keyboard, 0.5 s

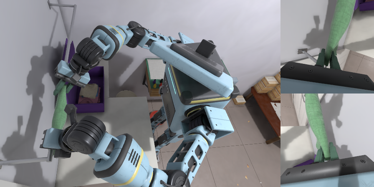R -236 566 360, -56 72 -41, -76 -64 -9, 16. L -210 564 160, -65 76 8, 76 64 10, 16. Base. Camera 1139, 11 82 56, 99 -13 0

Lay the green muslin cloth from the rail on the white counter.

R> d4 r6 w1 x2 L> d4 r5 w1 x3
